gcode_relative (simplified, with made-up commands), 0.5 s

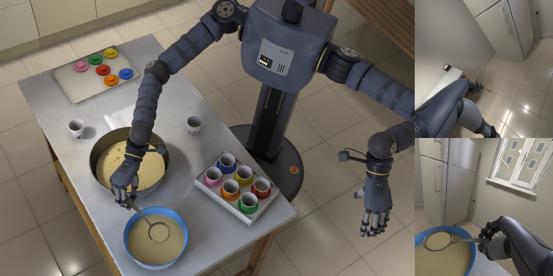R 787 -161 174, 32 35 -88, 95 -16 28, 5, tips 15 42 124, 24 65 125, 7 58 125, -10 41 61, -21 41 55. L 540 472 337, 0 0 -100, -85 -52 0, 96, tips 15 12 123, 21 -106 124, 4 -106 125, -13 -107 122, -28 -104 102. Base. Camera 1346 322 1522, -54 -24 -80, -49 87 8

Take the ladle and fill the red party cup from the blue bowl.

T1 G91 G1 X-13.7 Y5.8 Z2.9 A-1.0 B-2.2 C0.3 S0.0
